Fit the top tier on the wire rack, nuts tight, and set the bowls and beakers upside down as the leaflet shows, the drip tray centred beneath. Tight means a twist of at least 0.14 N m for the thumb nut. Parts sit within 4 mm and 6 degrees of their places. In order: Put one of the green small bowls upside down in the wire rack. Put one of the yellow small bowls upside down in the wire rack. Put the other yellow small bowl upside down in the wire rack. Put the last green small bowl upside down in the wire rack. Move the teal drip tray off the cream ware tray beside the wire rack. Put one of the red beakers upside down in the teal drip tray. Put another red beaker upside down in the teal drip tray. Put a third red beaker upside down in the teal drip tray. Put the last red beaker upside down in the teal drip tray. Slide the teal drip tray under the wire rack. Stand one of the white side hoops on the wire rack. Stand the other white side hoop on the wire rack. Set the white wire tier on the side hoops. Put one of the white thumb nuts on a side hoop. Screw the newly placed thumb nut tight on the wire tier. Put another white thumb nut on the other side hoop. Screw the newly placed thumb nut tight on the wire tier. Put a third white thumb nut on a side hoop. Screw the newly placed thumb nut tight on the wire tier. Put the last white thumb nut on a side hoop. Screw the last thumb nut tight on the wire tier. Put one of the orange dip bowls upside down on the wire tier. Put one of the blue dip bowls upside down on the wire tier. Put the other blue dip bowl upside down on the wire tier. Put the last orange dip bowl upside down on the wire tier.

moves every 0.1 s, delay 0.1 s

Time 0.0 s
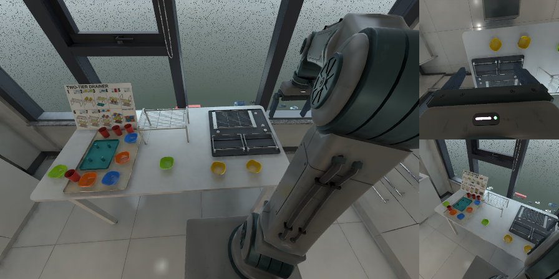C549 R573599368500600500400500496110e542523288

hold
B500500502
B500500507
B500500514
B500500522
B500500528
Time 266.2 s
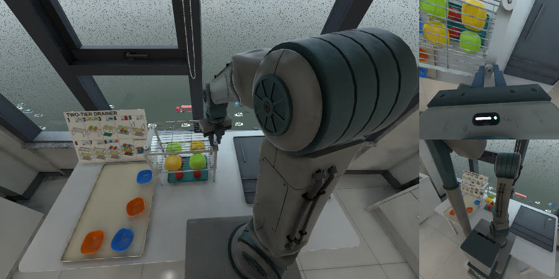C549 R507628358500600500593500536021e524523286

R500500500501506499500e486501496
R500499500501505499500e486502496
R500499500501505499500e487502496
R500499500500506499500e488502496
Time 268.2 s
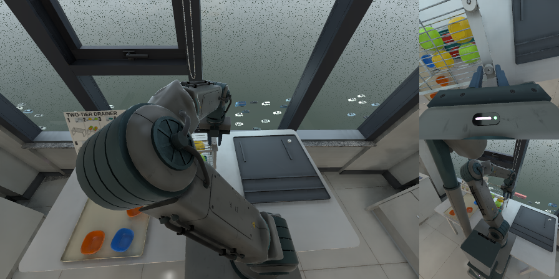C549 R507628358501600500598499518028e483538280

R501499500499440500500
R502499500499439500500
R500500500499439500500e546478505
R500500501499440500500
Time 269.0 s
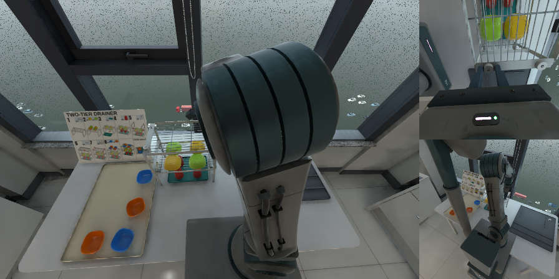C549 R507628358501600500460501592028e514524283

R500500501499440500500
R500500500499440500500
R500500499499440500500
R500500500499439500500
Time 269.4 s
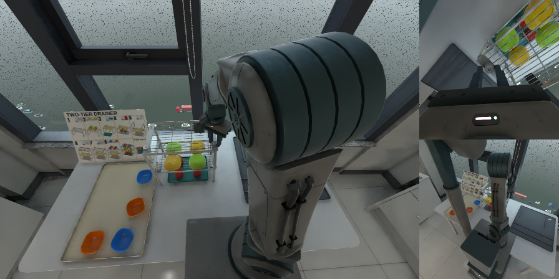C549 R507628358501600500407501537028e520523284

R500500500499439500500e502500501
R500500500499439500500
R500501500499439500500
R501500500499440500500
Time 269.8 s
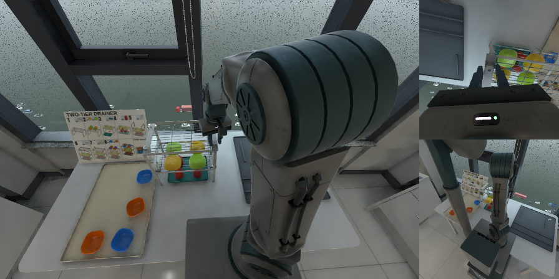C549 R507628358500600500413500450028e522523285

R500500500499440500500
R500500500499439500500
R500500500500439500500
R500500500500439500500
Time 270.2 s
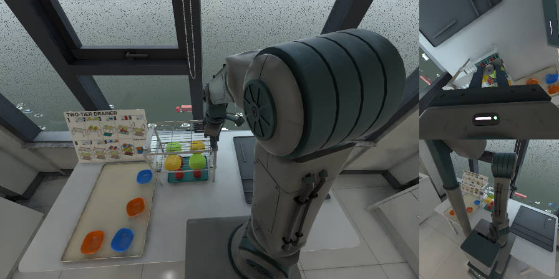C549 R507628358501600500496500400028e524523286

R500500500499439500500
R500500500499439500500e499500500
R500500500499439500500
R500500499500439500500
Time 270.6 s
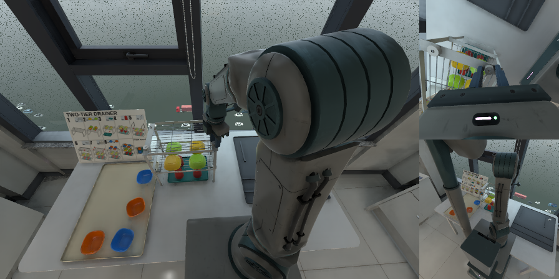C549 R507628358501600500568499427028e524523286

R501500500500441500500
R501500501499457500500
R500500500499481500500
R499500500500496500500
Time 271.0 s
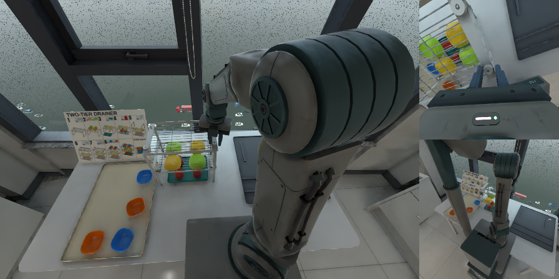C549 R507628358501600500598499479028e525523286

hold
R500500500500500500472
hold
hold
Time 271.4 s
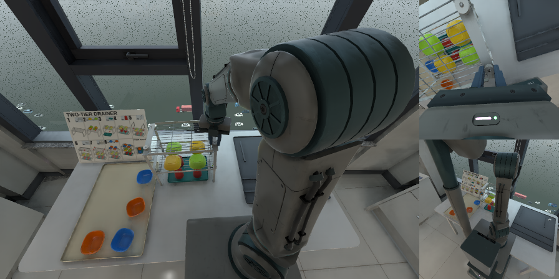C549 R507628358501600500598499479021e525523286

hold
R501500500500501500500
R501500500500518500500
R501500500501542500500
R501500500501557500500
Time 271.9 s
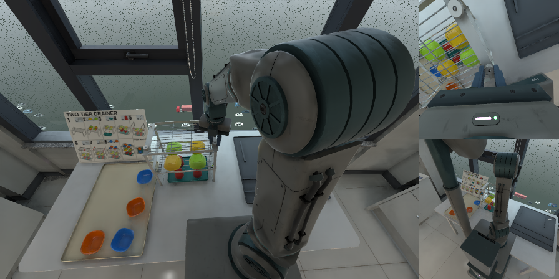C549 R507628358501600500588499452021e525523286

R501500500501560500500
R501500501501561500500e495501499
R501500501501561500500
R501500501502561499500
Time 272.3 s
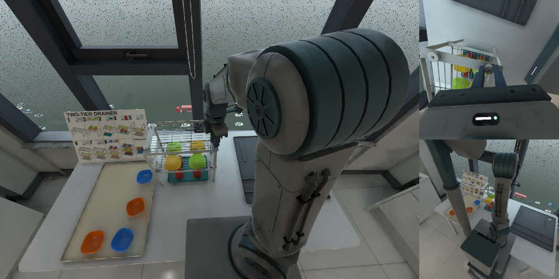C549 R507628358501600499518499402021e523523286

R501500501502561499500
R501500501502561500500
R501500501502561500500
R501500501502561499500e494500498
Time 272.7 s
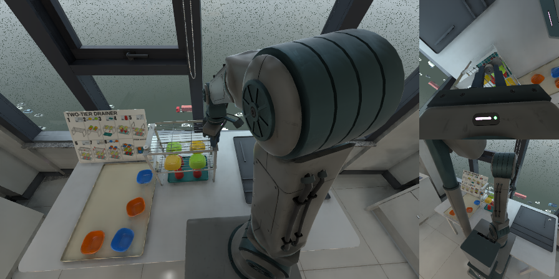C549 R507628358500600499434500425021e523523286

R501500502502561499500
R501499501502561499500
R501499501502561499500
R501499501501560499500
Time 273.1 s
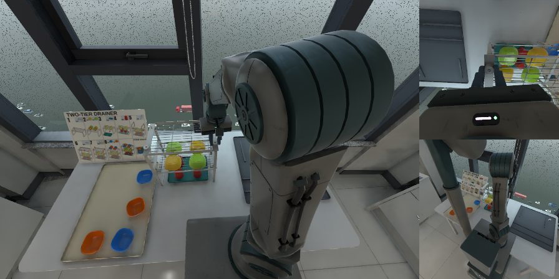C549 R507628358500600500400500505021e521523285

R501499501501560500500e490502497
R501499501501561499500
R501499500501561499500
R501499500501561500500
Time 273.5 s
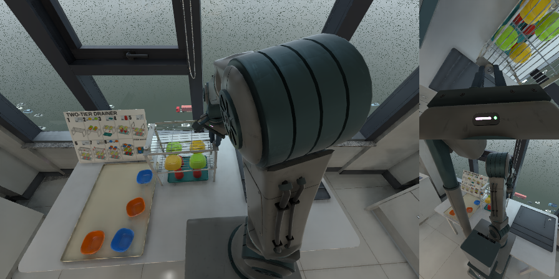C549 R507628358500600500442500581021e516524284

R501499500501561500500
R500499500501561499500e477505494
R500499500501560499500
R500499500501560499500
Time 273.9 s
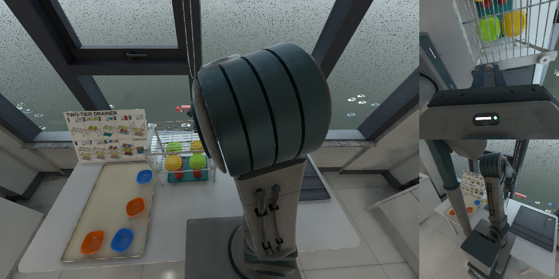C549 R507628358501600499537501593021e507526282

R500499500502561500500
R500499500502561500500e457517493
R500499500501560499500
R500500500501560499500
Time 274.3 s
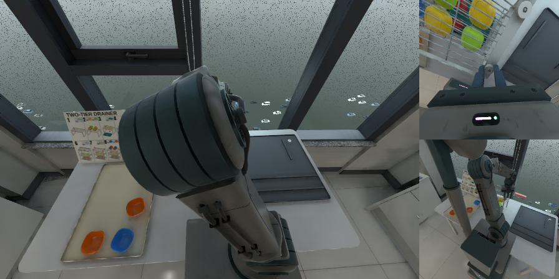C549 R507628358500600499596500528021e490533281

R500500500501559499500
R500500500501543499500
R500500500500519499500
hold
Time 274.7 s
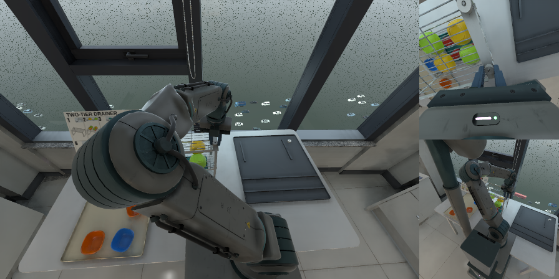C549 R507628358500600500598500479021e478542281

hold
R500499500500499499510
R500499500500500499507
R500499500500500499500
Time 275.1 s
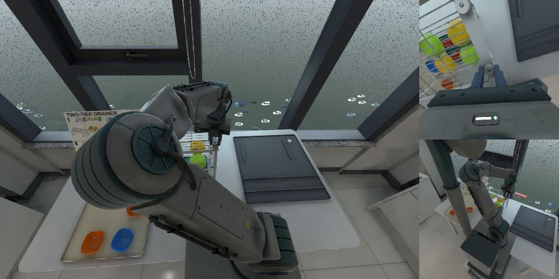C549 R507628358501600500598500478028e478542281

R500500500
R500500500500499500500
R500500500500482500500e502499500
R500500500499458500500
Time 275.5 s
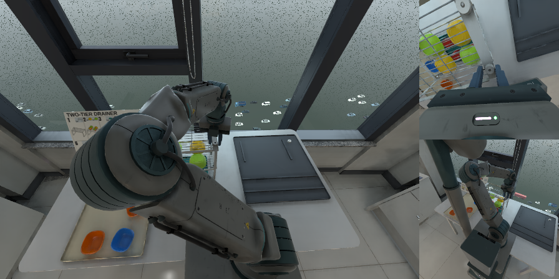C549 R507628358501600500600499497028e478542280

R501500500499444500500
R502499500499440500500
R501499500499439500500
R499500500499439500500
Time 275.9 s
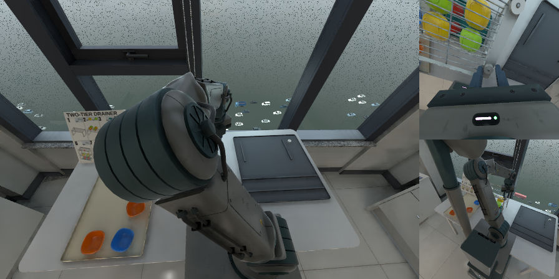C549 R507628358501600500565500576028e493532281

R500500500500440500500e546481504
R501499500500440500500
R501499500499440500500
R500500500499440500500
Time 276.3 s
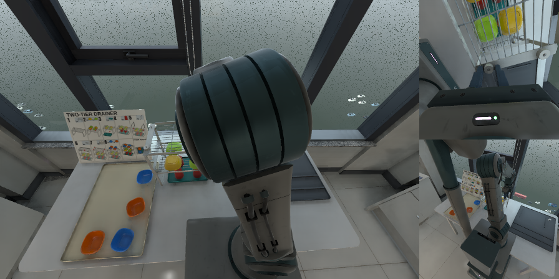C549 R507628358501600500482500598028e510525282

R500500500499440500500
R501500500499440500500
R500500500499439500500
R499500500499439500500
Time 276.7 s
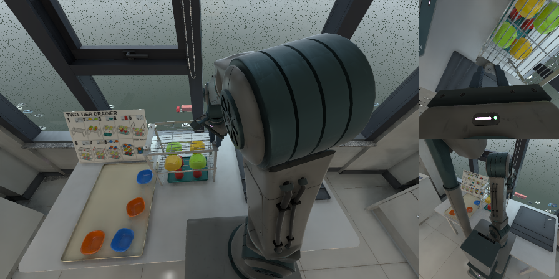C549 R507628358501600500412500547028e519524284

R500500500499440499500e504500502
R500500500499440500500
R500500500499439500500
R501500500499439500500
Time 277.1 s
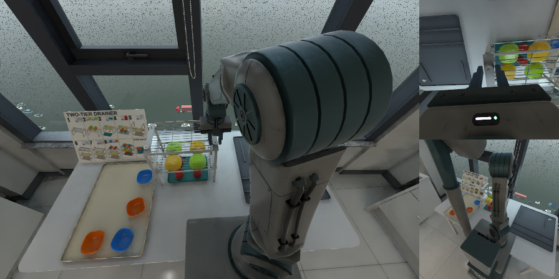C549 R507628358501600500408501460028e521523285

R501500500499439500500
R500500500499439500500
R500500500499439500500
R500500500499440500500e500500500
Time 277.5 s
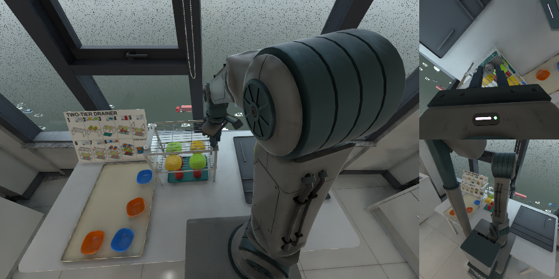C549 R507628358501600500463500407028e523523286

R500500500500440500500
R500500500500439500500
R501500500499439500500
R500500500499439500500
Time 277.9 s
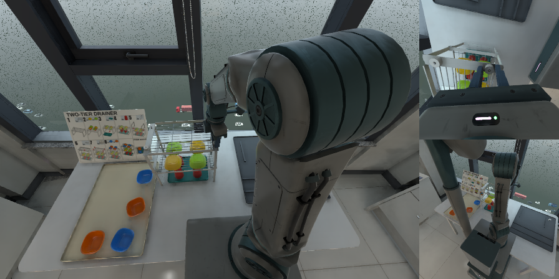C549 R507628358501600500559499419028e524523286

R499500500499439500500
R500500500499440500500
R501500500500457500500
R500500500500481500500
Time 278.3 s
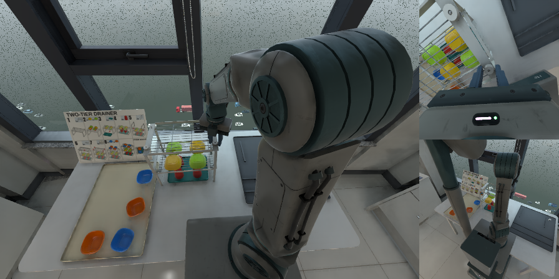C549 R507627358501600500598499478028e525523286

hold
hold
R500500500500500500472
hold
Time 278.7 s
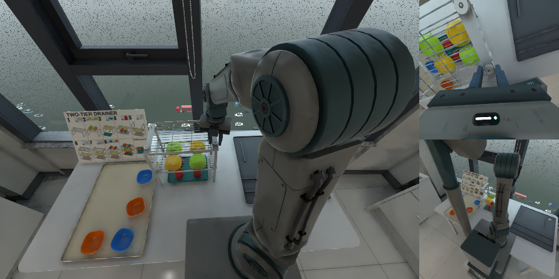C549 R507627358501600500598499479021e525523287

hold
hold
R500500500500501500500
R500500500500518500500
R500500500501542500500e496500499
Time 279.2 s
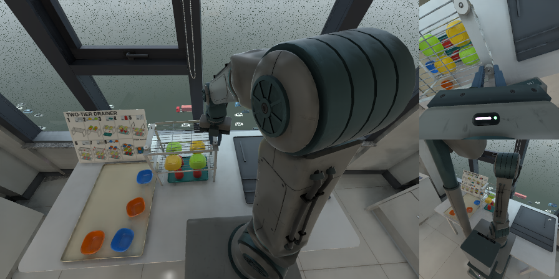C549 R507627358501600500592499461021e525523287

R500500500501557500500
R500500500501560500500
R500500501501561500500
R500500501502561500500
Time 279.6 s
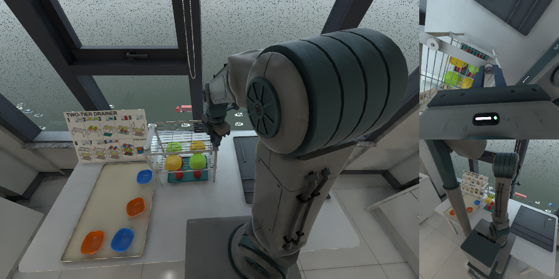C549 R507628358501600499539499408021e524523287

R500500501502561500500
R500500501502561500500e495501497
R500500501502561500500
R500500501502561500500
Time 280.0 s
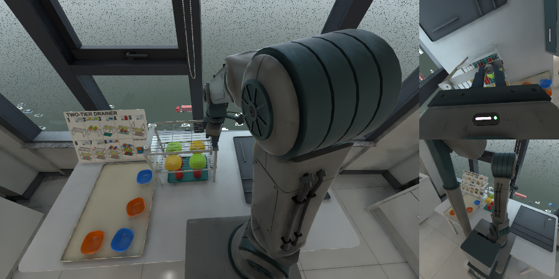C549 R507628358501600499452500412021e522523286

R500500502502561500500
R500499502502561499500
R500499502502560499500
R500499501502560499500e493500498
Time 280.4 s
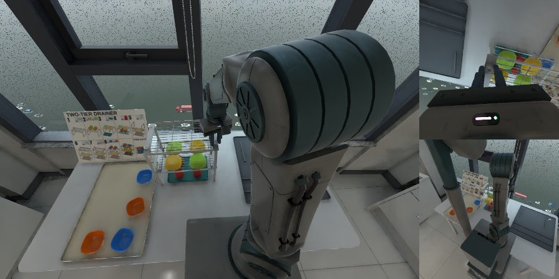C549 R507628358500600500402500482021e521523285

R500499500501561500500
R500499500501561500500
R500499500501561499500e489502497
R500499500501561499500
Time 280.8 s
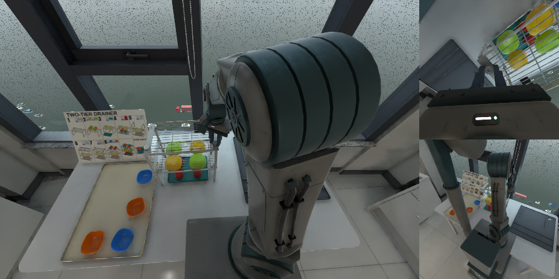C549 R507628358500600500425500566021e517524284

R500499500501561500500
R501499500501561500500e481505495
R500499500501561500500
R500499500501560499500
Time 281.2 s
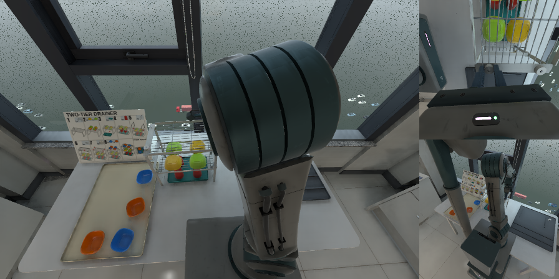C549 R507628358500600500505500600021e509526282

R500499500501560500500
R500499500501561500500
R500499500501561499500
R500499500501560499500
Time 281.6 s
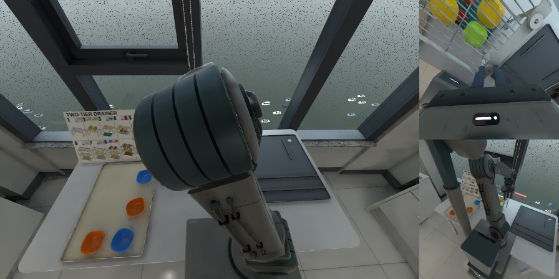C549 R507628358500600499581500558021e494531281

R500500500502560499500
R500500500502560499500
R499500500501543499500
R499500500500519499500
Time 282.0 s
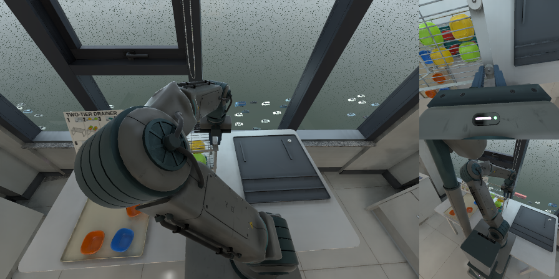C549 R507628358501600500598499480021e478542281

hold
hold
R501500500500507500505e487511502
R501500500500513500500e478519503
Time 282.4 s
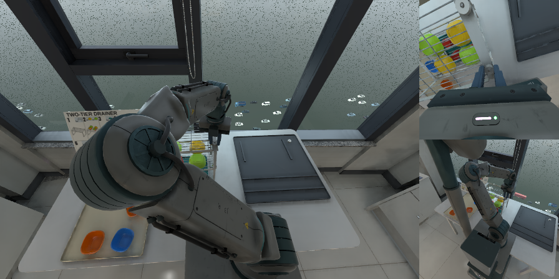C549 R507628358500600500597500476021e475544281

R500500500500510499500
hold
hold
R500500500
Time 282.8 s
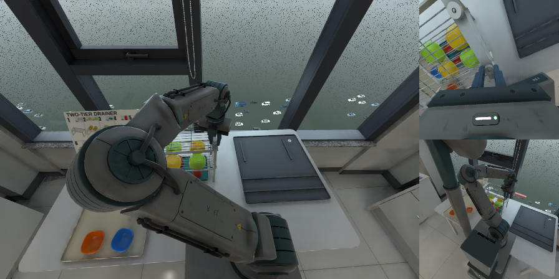C549 R507628358501600500594499467020e471548282

hold
hold
R500500500500500500510
R500500500500500500507
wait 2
R501500500500488500500e496504501
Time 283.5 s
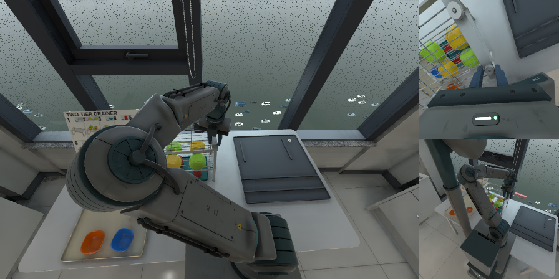C549 R507628358501600500594499467027e471548282

R501500500499467500500e503497500
R500499500499453500500
R500499500499448501500
R501499500500459501500
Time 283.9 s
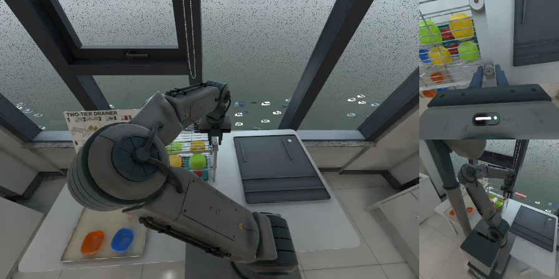C549 R507628359501600500596499526027e477542281

R500500500500479500500
R499500500
hold
hold
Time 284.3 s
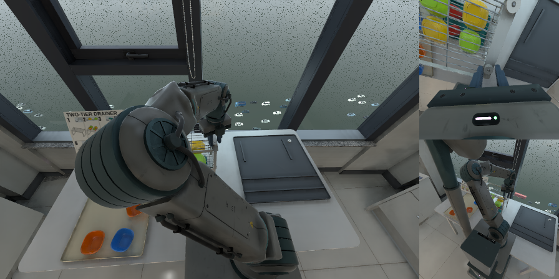C549 R507628359501600500590499544027e481539280

R501500500500500500495
hold
hold
R501499500500501500495
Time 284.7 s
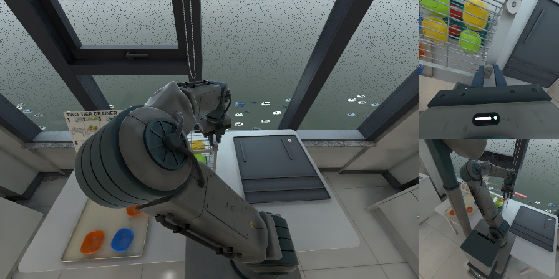C549 R507628359501600500590499544023e481539280

hold
hold
R501500500500506500500
R501500500501518500495
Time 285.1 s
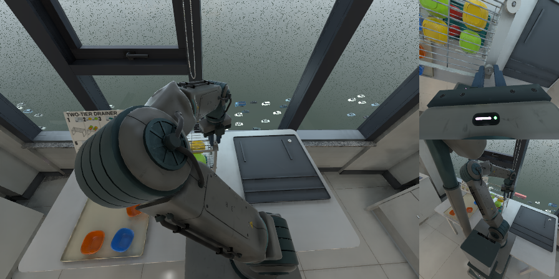C549 R507628358501600500591499543020e480540281

R500500500501521500500
R500500501500512500500
hold
hold
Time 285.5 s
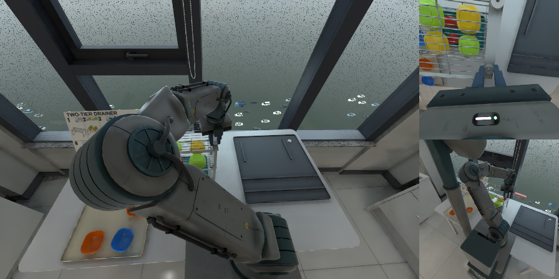C549 R507628358501600500597500523020e477543281

R500500501501501500511
hold
hold
hold
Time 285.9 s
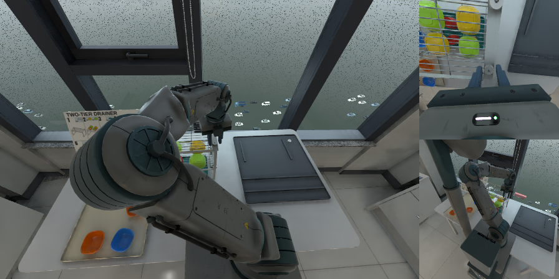C549 R507628359501600500597499522031e477543281

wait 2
R501493500
R503486501
R512482505499500499500
R524483510499499497500
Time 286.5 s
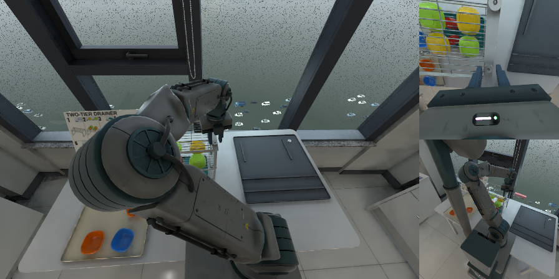C549 R508624359501600500597499523031e478542281

R538489518499498496500
R549497523499497495500
R555505527498496495500
R556509528498495495500
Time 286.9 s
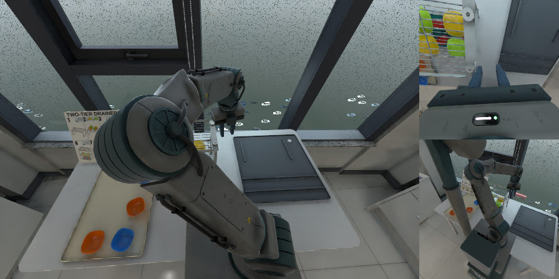C549 R525620367507600499596494526031e483541295

R556513527498493495500
R555515527498491495500
R554518527497489496500
R553520527497486497500
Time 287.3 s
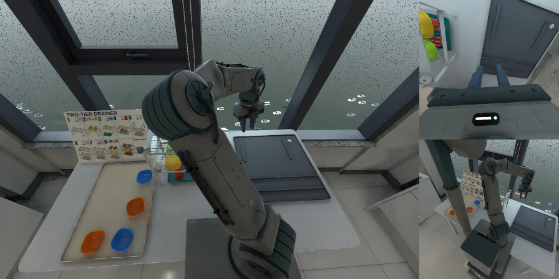C549 R549626378514599496592488537031e493544315

R552522527496482498500
R552523527496479499500
R551525527497476501500
R550526527497474502500
